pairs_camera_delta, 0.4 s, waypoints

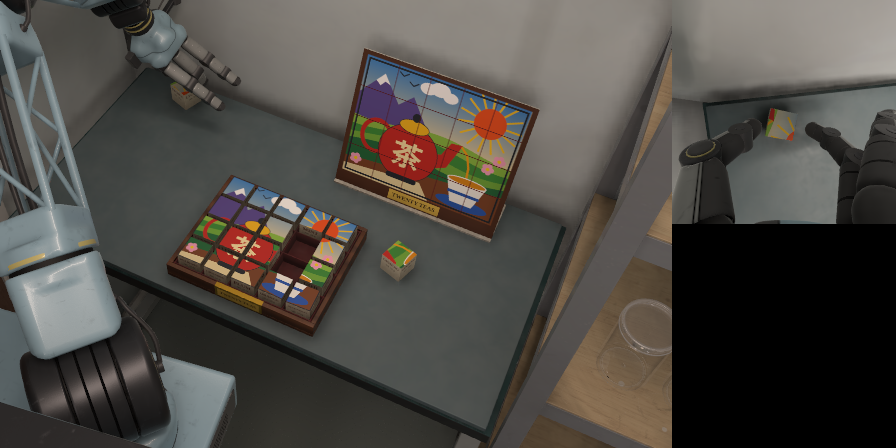R -309 -298 1662, 26 38 89, 82 40 -41, 59, tips 0 -43 176, 30 120 161, 0 40 178, -30 125 157. Base. Camera 1242, 6 -60 -79

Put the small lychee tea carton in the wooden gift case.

position x=+0 y=+9 z=+15 rotation rx=+0.1 ry=-0.6 rz=-0.8 grip=-11 thumb thumb_x=+0 thumb_y=+6 thumb_z=+0 index index_x=+0 index_y=+4 index_z=-4 middle middle_x=+0 middle_y=-6 middle_z=+0 ring ring_x=+0 ring_y=+0 ring_z=+0 | base forward=+0 left=+0 turn_left=+0.0
